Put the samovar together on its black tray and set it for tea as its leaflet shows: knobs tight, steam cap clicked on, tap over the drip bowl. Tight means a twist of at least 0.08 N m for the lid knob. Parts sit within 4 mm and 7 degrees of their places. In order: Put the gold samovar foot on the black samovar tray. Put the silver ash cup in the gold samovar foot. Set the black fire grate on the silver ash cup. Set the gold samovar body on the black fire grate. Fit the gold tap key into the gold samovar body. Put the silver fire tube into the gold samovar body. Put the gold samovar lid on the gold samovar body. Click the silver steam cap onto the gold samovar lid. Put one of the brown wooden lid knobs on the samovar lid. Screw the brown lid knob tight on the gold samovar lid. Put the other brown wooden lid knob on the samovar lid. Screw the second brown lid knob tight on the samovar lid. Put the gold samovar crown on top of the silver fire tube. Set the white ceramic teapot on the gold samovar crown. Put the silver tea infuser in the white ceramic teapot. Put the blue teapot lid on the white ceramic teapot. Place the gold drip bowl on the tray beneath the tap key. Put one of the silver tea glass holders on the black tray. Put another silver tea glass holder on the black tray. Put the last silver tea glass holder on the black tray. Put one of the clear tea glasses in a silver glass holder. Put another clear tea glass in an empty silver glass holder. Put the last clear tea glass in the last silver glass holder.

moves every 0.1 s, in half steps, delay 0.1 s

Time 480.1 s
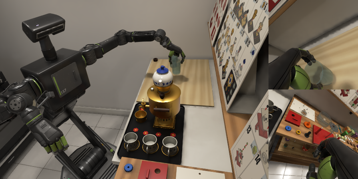C534 R412640371500600499583500444008t517531606i518564608m507543574r490541566l478539560e320613364 L554654551500600500400500498058t515489625i524417625m507417625r490458556l478459551e464615589

Re499500502 L496452395e542480460
L495452397
L494450401
L492452400
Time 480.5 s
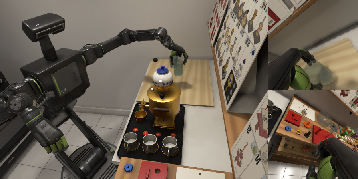C534 R412640371500600500583500444008t517531606i518564608m507543574r490541566l478539560e320612364 L553644528500600500400500499058t515489625i524417625m507417625r490458556l478459551e473611579

L492450400
L492448400e540470435
L496446402e535464432
L497446403
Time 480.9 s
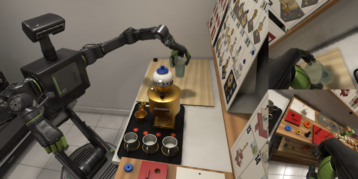C534 R412640371500600500583500444008t517531606i518564608m507543574r490541566l478539560e320613364 L552634507500600500400500499058t515489625i524417625m507417625r490458556l478459551e481605565

L501446404
L507444405
L514442404498498499500
L515446406500496500500
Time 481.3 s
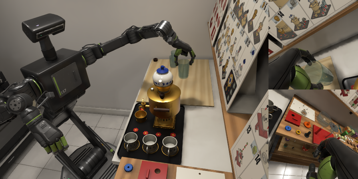C534 R412640371500600500583500444008t517531606i518564608m507543574r490541566l478539560e320613364 L554623486499600499400499498058t515489625i524417625m507417625r490458556l478459551e487598546

L513448403501494498500
L507450400501492498500e492458380
L495460399499492497500
L482470398499494497500
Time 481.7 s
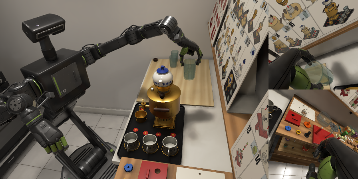C534 R412640371500600500583500444008t517531606i518564608m507543574r490541566l478539560e320613364 L556613464499600500400499493058t515489625i524417625m507417625r490458556l478459551e486590520

L470484399501494498500
L461496400501494498500
L454506403500494500500
L449514407498492499500
